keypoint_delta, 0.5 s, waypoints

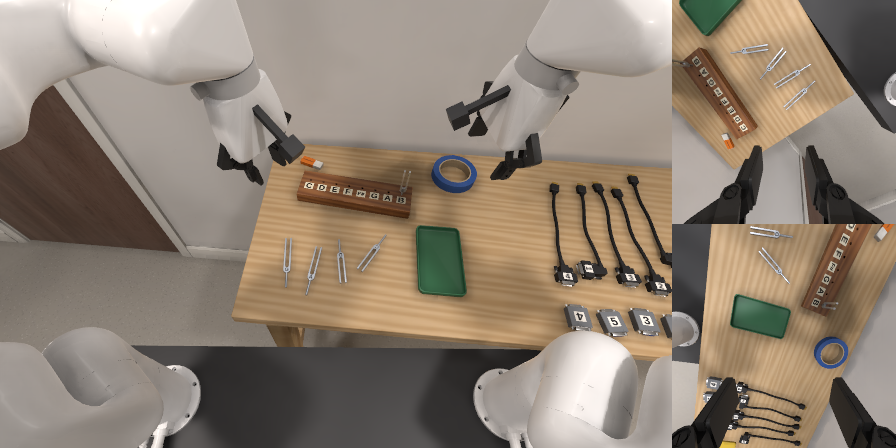R 258 410 426, -8 100 6, -18 -7 98, 89. L -118 418 407, 11 99 1, -67 8 -74, 45. Camera 1495, 0 83 56, 100 0 0

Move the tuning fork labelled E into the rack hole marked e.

R604490468500499499500500499 L536517501543501507502491531
